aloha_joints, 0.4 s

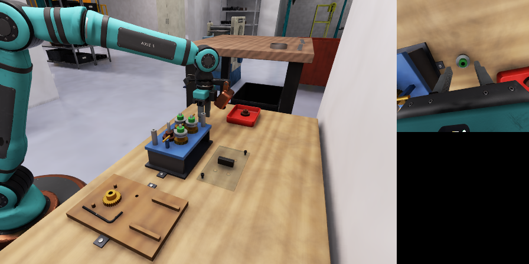R joints -31 19 87 0 74 37, 726 406 55, 0 0 -100, 9 100 0, 52. Camera 952 -309 412, -29 82 -49, 94 33 0
[-0.548, 0.329, 1.515, -0.003, 1.291, 0.643, 0.47]

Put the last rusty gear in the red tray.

[-0.526, 0.285, 1.384, -0.003, 1.469, 0.621, 0.43]
